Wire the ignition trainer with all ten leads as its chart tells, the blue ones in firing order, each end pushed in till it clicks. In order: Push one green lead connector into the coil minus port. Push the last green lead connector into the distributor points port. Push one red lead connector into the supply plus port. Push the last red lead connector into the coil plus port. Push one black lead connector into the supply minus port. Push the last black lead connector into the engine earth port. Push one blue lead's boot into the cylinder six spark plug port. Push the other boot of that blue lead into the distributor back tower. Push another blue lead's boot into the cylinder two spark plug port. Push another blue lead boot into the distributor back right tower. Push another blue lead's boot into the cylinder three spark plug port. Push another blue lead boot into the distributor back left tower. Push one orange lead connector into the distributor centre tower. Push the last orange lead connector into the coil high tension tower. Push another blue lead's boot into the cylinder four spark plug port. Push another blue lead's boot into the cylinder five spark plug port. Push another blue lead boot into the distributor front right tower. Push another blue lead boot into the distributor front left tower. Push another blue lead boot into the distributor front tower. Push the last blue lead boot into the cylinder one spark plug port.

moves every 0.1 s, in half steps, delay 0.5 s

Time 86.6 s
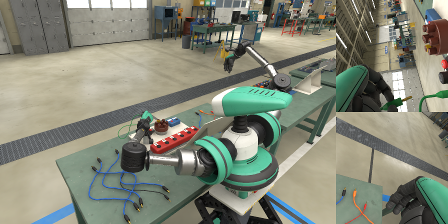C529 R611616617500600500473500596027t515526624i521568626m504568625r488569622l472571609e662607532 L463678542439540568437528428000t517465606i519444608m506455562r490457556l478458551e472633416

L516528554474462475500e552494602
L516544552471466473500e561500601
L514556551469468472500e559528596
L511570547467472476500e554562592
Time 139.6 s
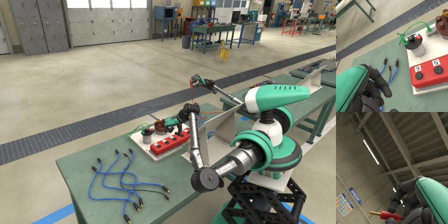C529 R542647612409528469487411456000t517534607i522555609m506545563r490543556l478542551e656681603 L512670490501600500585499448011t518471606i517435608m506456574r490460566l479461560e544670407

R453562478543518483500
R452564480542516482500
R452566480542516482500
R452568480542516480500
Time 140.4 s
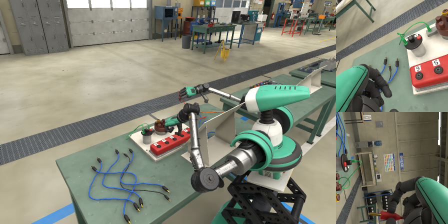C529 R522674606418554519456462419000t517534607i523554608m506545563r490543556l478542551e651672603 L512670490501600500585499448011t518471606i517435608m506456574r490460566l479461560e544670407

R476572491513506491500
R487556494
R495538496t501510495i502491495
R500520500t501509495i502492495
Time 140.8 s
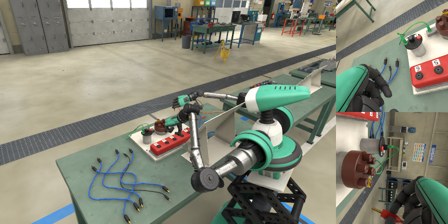C529 R513691603429556543444493418000t519535607i519555608m506545563r490543556l478542551e643665600 L512670490501600500585499448011t518471606i517435608m506456574r490460566l479461560e544670407

Rt501506497i501495497m500500499
hold
hold
hold
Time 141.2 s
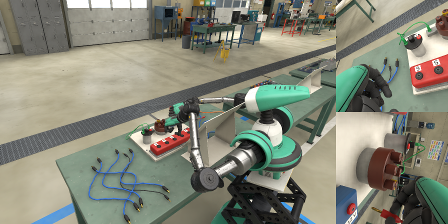C529 R510703602433556548442500419000t519535607i519555609m506545563r490543556l478542551e638667598 L512670490501600500585499448011t518471606i517435608m506456574r490460566l479461560e544670407

hold
hold
R503504504505502504500
R506510507509502509500
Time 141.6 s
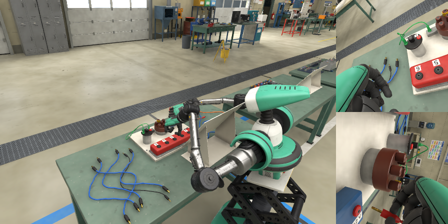C529 R510704602433556548442500419000t519535607i519555609m506545562r490543556l478542551e638668598 L512670490501600500585499448011t518471606i517435608m506456574r490460566l479461560e544670407

R508512511511500510500
R509512509511500510500
R506506505508500506500
hold
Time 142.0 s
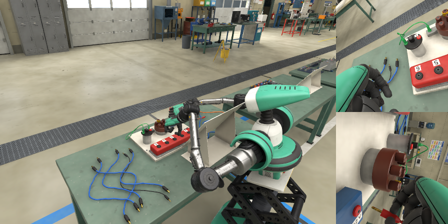C529 R510704602432555549441500419000t519535607i519555609m506545562r490543556l478542551e638667598 L512670490501600500585499448011t518471606i517435608m506456574r490460566l479461560e544670407

hold
Rt499506498i501494497m500500501
R500500500
R500504500
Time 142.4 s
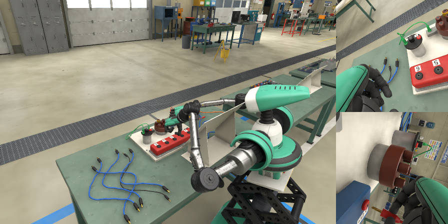C529 R511706604429547553441503419000t519535607i519555609m506545562r490543556l478542551e641668599 L512670490501600500585499448011t518471606i517435608m506456574r490460566l479461560e544670407

R499508497
R499508497
R500508500
R502508501
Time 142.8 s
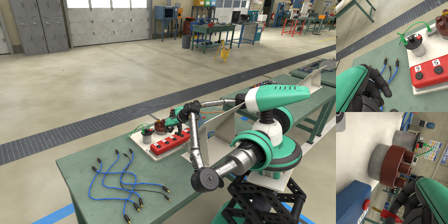C529 R511706604429546553441503419000t518535607i519555609m506545563r490543556l478542551e641668599 L512670490501600500585499448011t518471606i517435608m506456574r490460566l479461560e544670407

R500506500
R503504499
R504502497
R505502498
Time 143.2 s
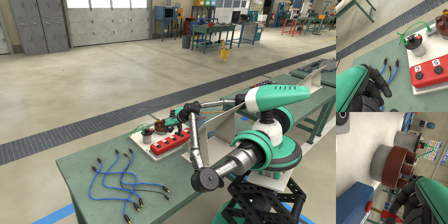C529 R511708604429546553441503419000t518535607i519555609m506545563r490543556l478542551e641669599 L512670490501600500585499448011t518471606i517435608m506456574r490460566l479461560e544670407

R505502498
R504504497
R503508499t501507496i502493495
R502508501t501508496i502491495
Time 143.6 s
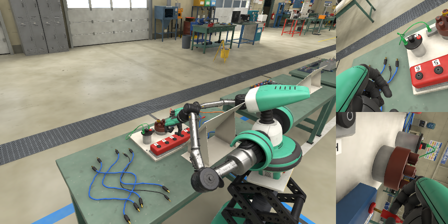C529 R511709604429546553441503419000t518535607i519555609m506545563r490543556l478542551e641669599 L512670490501600500585499448011t518471606i517435608m506456574r490460566l479461560e544670407

R502510501t501509495i502491494
R501512503t501510495i501489494
R501512503t502511494i502488493
hold
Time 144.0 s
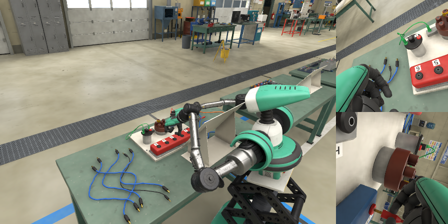C529 R512709603429546553441503419000t518535607i519555609m506545563r490543556l478542551e642669599 L512670490501600500585499448011t518471606i517435608m506456574r490460566l479461560e544670407

R500510500
hold
hold
R502510501498500499500
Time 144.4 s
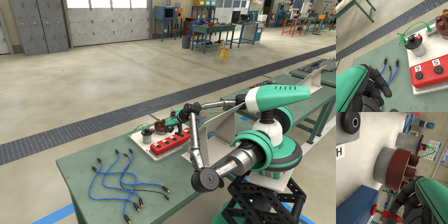C529 R512710603429546553441503419000t517535606i519555609m506545563r490543556l478542551e642669599 L512670489501600500585499448011t518471606i517435608m506456574r490460566l479461560e544670407

R502508501497500501500t502509496i502490494
R504506502495500502500t502508496i502491495
R504504502494500504500t502507497
R504502502494498504500i502492495
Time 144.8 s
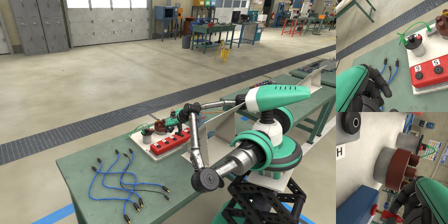C529 R512710603429546553441503419000t517535606i519555609m506545563r490543556l478542551e641669599 L512670489501600500585499448011t518471606i517435608m506456574r490460566l479461560e544670407

R504504502497494501500t502506497
R503506499500492500500e503516499
R501508498500498500500i501492495e498490499
R501510498498506499500e494470499
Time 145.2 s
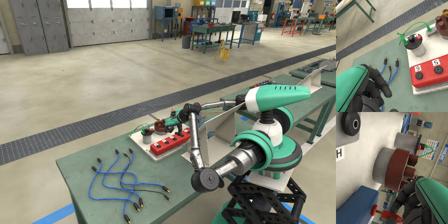C529 R512710603428546552441499419000t517535607i519555609m506545563r490543556l478542551e642670600 L512670490501600500585499448011t518471606i517435608m506456574r490460566l479461560e544670407

R501508494499510497500e498496499
R501504498500512500500e504532500
R501506503500504500500i501493496
R503506504500494500500
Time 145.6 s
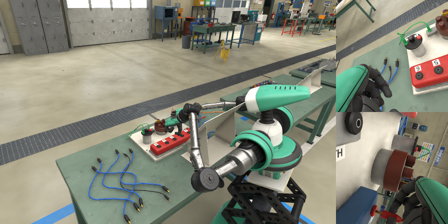C529 R512710603426546549443497418000t518535607i519555609m506545563r490543556l478542551e643672600 L512670490501600500585499448011t518471606i517435608m506456574r490460566l479461560e544670407

R501506503e500492500
R501508503e498496499
Re498500499
R501508503
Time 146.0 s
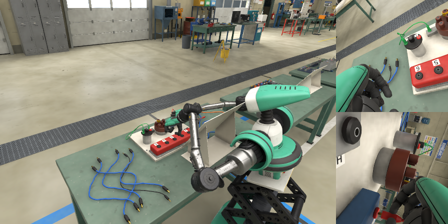C529 R513711603429547553439497421001t517534607i519555608m506545563r490543556l478542551e643673600 L512670490501600500585499448011t518471606i517435608m506456574r490460566l479461560e544670407

hold
hold
Rt502508496i502492495r500500501
Rt502512494i502488493m500500501l501499501
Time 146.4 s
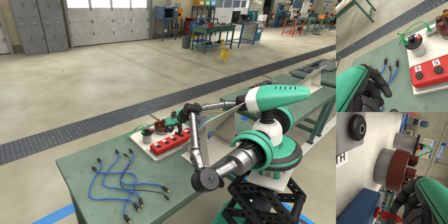C529 R513711603428546551441497419001t517534607i519555608m506545563r490543556l478542551e643672600 L512670489501600500585499448011t518471606i517435608m506456574r490460566l479461560e544670407

Rt503515492i503486491
R501508503501496498500i502485490
R501510503501494498500m500500499
R502510501500498500500r500500499l500501499
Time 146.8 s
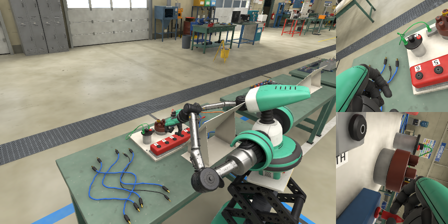C529 R513711603428546551441497419001t517535607i519555608m506545563r490543556l478542551e643672600 L512670489501600500585499448011t518471606i517435608m506456574r490460566l479461560e544670407

R500512500500504500500
R499514502501508498500
R501516503501506498500
R501516503
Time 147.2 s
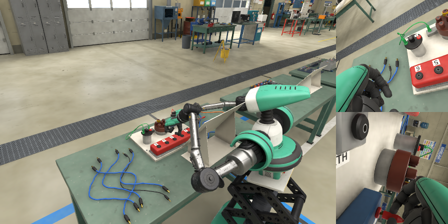C529 R513712603427547550443497418000t516535606i519555609m506545564r490543557l479541552e643674600 L512670490501600500585499448011t518471606i517435608m506456574r490460566l479461560e544670407

R501518503498496499500
R501518503499494497500
R501520503501494498500
R500522500501498498500e498506499
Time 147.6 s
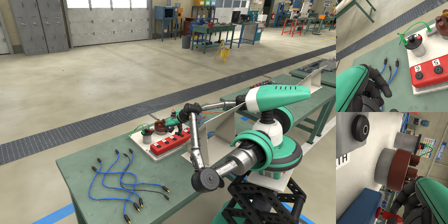C529 R513712603428546552440497420000t516535606i519555609m506545563r490543556l478542551e642670600 L512670489501600500585499448011t518471606i517435608m506456574r490460566l479461560e544670407

R501516503500502500500e494482499
R501518503e494484499
R501518503499502497500e496498498
Re498506499
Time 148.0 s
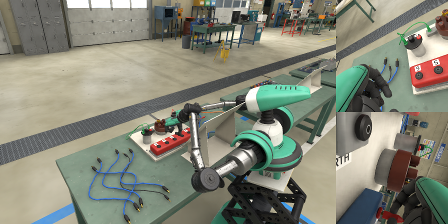C529 R513713603427546550442497418000t516535606i519555609m506545563r490543556l478542551e643672600 L512670489501600500585499448011t518471606i517435608m506456574r490460566l479461560e544670407

hold
hold
hold
R501512503t504511495i503489493 L497488501503492495500t500503500i500497500
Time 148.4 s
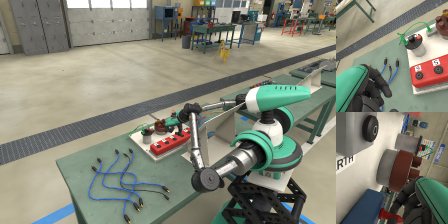C529 R513713603427546551441497419000t516535606i519555609m506545563r490543556l478542551e642669600 L512670489501600500585499448011t518471606i517435608m506456574r490460566l479461560e544670407

R501506503t501504499i501496498 L497480501504486491500t500504500
Rt500499500i500501500e496482498 L496484503
Rt500498500e493474497 L499494502501496498500
Rt500497500i500502500
R500502500t500497500i500502500e495482497
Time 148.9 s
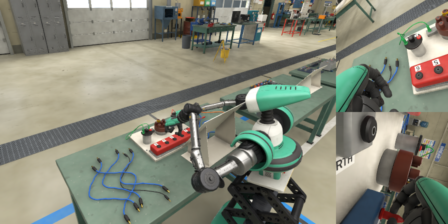C529 R513713603427546551441497419000t516535606i519555609m506545563r490543556l478542551e642669600 L512670489501600500586499449011t518471606i517435608m506456574r490460566l479461560e543670408

Rt500495500i499507499m500499502r500499502l500499501e495482497
Rt501497500m500499505r500497503
R512488499t501496500i499507499m500500506r500498506l501498505 L500478500502498501500
R533474496t501495500i499506500m500500506r500499504l500499503 L500446500501492503500e478486536
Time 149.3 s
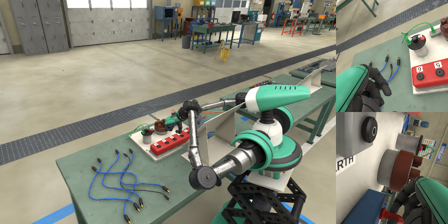C529 R513714603428547551441497419002t516534606i518557609m506545563r490543556l478542551e641666599 L512667489505600502589497454016t518475606i517432608m506456574r490460566l479461560e542670410

R556458509497500501500t500496500m500500506r500500503l501498504 L503430499498498504500e478474538
R573450528495502502500m500499505r500500502l500499504 L504434502495510506500e484468530
R575448542485508508500r500500502 L504452502496516505500e491472518
R569452546474514517500r500500502l500500503 L502468501496514503500e496482509
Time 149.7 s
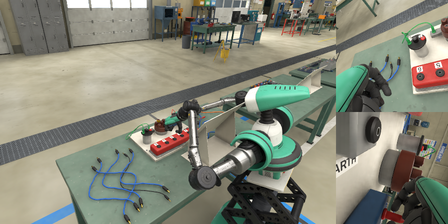C529 R513714603428547551441497419009t516529606i518563608m506544566r490541558l478541552e641662599 L512667490505600502589497454016t518475606i517432608m506456574r490460566l479461560e541670412

R562458547467518522500r500500502 L500484500e498490504
R557460547465520523500r500500502
R557464547467522524500r500500502e578542508
R556464546468526525500
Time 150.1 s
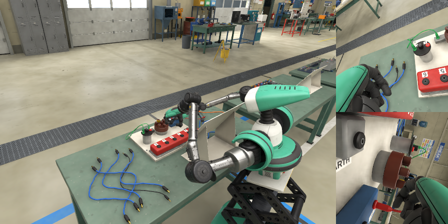C529 R525704607427546551440494420016t517525606i517568608m506544573r490540563l479539557e655654604 L512653490501600501588499452016t518475606i517432608m506456574r490460566l479461560e538664418

R555466548468528525500
R554466545468530525500
R553470543471532524500
R552470540471532524500
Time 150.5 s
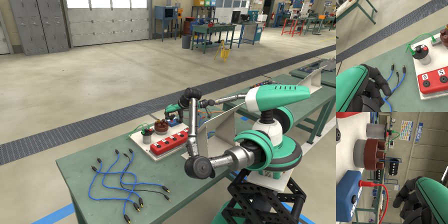C529 R538696617427547550433466434016t517525606i517569608m506543574r490540565l478539559e673661607 L512650490501600500586499448016t518475606i517432608m506456574r490460566l479461560e537663419

R553468538472534522500
R553470538473536520500
R552470535475538521500
R553470534475538519500 L500500500500502500500
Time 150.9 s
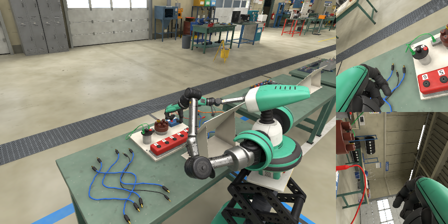C529 R551688627430546554430441459016t517525606i517569608m506543574r490540566l479539559e686663607 L512650490501600500586499448016t518475606i517432608m506456574r490460566l479461560e537663419

R554470532474538517500
R553470529474540517500
R553468527474540517500
R554468526473540514500
